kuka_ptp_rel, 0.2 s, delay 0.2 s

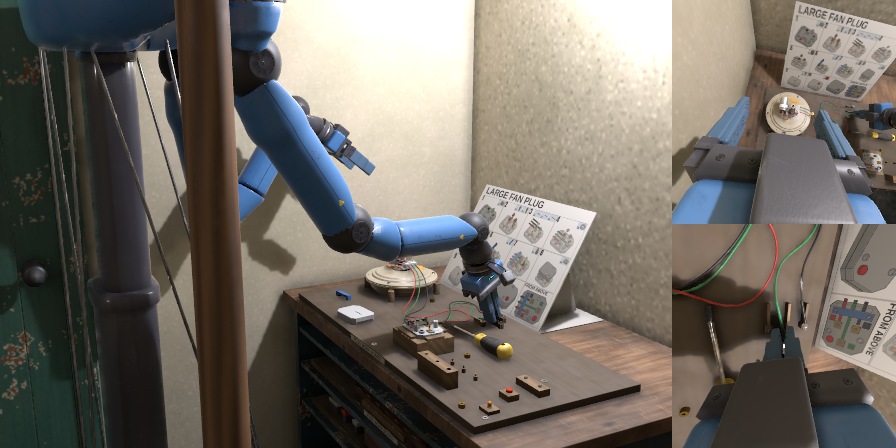R joints -9 26 61 3 -67 -98, 660 -118 48, 34 10 -93, 90 25 36, 8. L joints 7 2 142 6 -95 -5, 513 250 348, 77 0 -64, 0 -100 0, 94. Torso joints 832. Base. Camera -318 -1448 638, 40 89 -23, 91 -41 -2

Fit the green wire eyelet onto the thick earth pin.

R: PTP_REL {A1 -0.01, A2 -0.03, A3 -0.07, A4 0.00, A5 0.11, A6 0.01}
R: GRIP(9.0)
